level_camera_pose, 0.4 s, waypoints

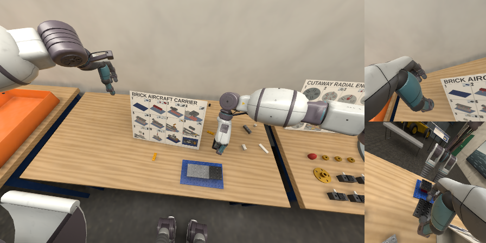R 203 650 306, 0 100 1, -35 1 -94, 33, tips 24 22 139, 24 94 140, 8 56 79. L -321 384 482, 0 100 0, 24 0 -97, 69, tips 21 -13 153, 30 -103 155, 6 -102 154. Base. Camera 735, 0 81 58, 100 0 0
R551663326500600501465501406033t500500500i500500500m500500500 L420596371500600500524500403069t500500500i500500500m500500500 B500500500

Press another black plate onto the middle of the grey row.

R533661302500600500484500401018t500507498i501493498 L420596371500600500524500403068
